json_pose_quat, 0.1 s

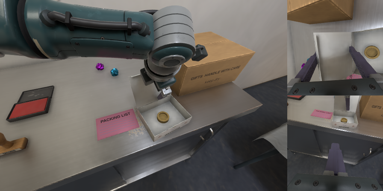R 213 -87 85, 49 66 -58, 80 -60 0, 0. L 446 124 80, 50 24 -83, -52 -69 -51, 80. Camera 172 34 332, 62 29 -73, 43 -90 0
{"right": {"position": [0.213, -0.087, 0.085], "rotation": [0.208, -0.793, -0.398, -0.411], "gripper": 0.000}, "left": {"position": [0.446, 0.124, 0.080], "rotation": [0.208, -0.896, 0.335, -0.204], "gripper": 0.080}}

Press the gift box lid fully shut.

{"right": {"position": [0.213, -0.088, 0.085]}, "left": {"position": [0.442, 0.118, 0.084], "rotation": [0.281, -0.870, 0.337, -0.223]}}
